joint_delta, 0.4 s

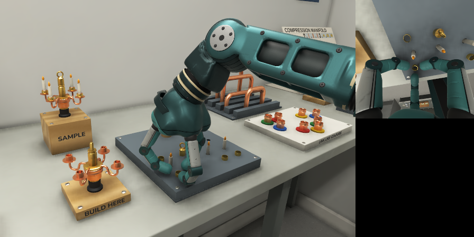R joints 1 -1 98 23 -64 141, 434 31 13, 0 -1 -100, -84 -55 0, 25, tips 0 -20 136, 18 10 136, -18 10 136. Torso joints 825. Camera 164 362 286, 60 -72 -36, -76 -65 4

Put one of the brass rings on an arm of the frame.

R500500494502506497492t500505500i496498500m504498500
